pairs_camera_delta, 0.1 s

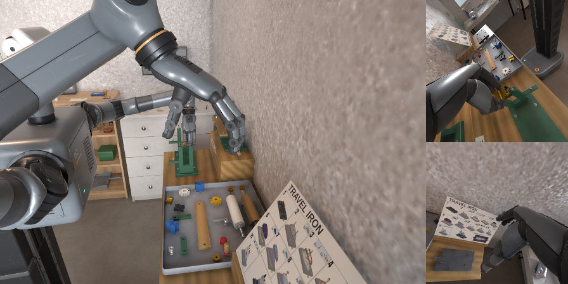R -19 -11 446, -1 90 44, 98 10 -18, 96, tips 17 -13 122, 29 106 123, 6 107 125, -18 107 121. L -131 -2 1323, -3 84 54, -16 -54 83, 22, tips 17 -29 123, 25 -67 125, 6 -67 125, -14 -63 121. Base. Camera 775, 1 -90 -44

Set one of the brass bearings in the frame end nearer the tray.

R: position x=+0 y=+0 z=+0 thumb thumb_x=+0 thumb_y=+0 thumb_z=+0 ring ring_x=+0 ring_y=+0 ring_z=+0 | L: position x=+0 y=+5 z=+2 rotation rx=-0.9 ry=-0.3 rz=-0.2 grip=-15 thumb thumb_x=+1 thumb_y=-8 thumb_z=-2 index index_x=+0 index_y=+6 index_z=-2 middle middle_x=+0 middle_y=+4 middle_z=-1 ring ring_x=+0 ring_y=+0 ring_z=+0
